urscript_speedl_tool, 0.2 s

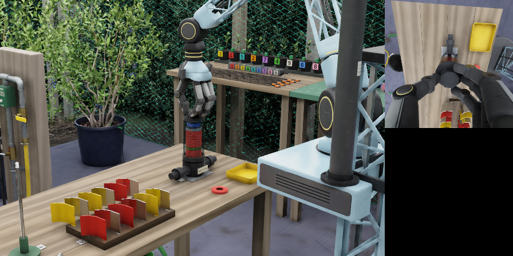R 6 503 1926, 0 100 0, 77 0 -64, 47, tips 0 -32 176, 30 19 175, 0 39 179, -30 16 175. Camera 745, 0 28 96, 100 0 0

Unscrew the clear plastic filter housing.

speedl(in_tool([0.000, -0.002, -0.001, 0.02, -0.02, 1.71]), a=5)
rq_move(152)
set_thumb([0.000, -0.047, 0.000])
set_index([0.000, 0.059, 0.006])
set_middle([0.000, 0.012, -0.005])
set_ring([0.000, 0.072, 0.011])
